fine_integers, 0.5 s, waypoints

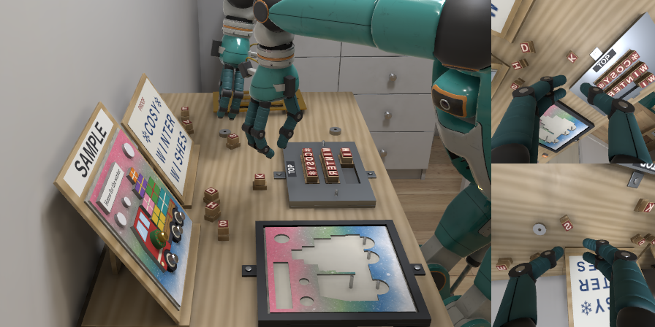R 593 -91 938, 21 17 -96, 0 98 17, 29, tips 0 -23 146, 12 22 147, -12 22 146. L 542 111 954, 0 -1 -100, -89 -46 0, 20, tips 0 19 145, 12 -18 147, -12 -18 147. Base. Camera 759 965 1408, -17 -86 -49, -98 20 -1
59334,-9139,93836,228,29186,2575,2851,0,-2325,14553,1151,2249,14705,-1152,2222,14629,54200,11058,95445,26753,-16300,92,2036,0,1928,14537,1151,-1812,14654,-1152,-1824,14720,0,0,0

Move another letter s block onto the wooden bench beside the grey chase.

59160,-9200,94221,11823,28416,1817,2851,0,-2300,14543,1151,2262,14700,-1151,2189,14636,54222,11061,95413,26751,-16298,89,2050,0,1938,14534,1151,-1770,14649,-1152,-1771,14701,-6,1,-1
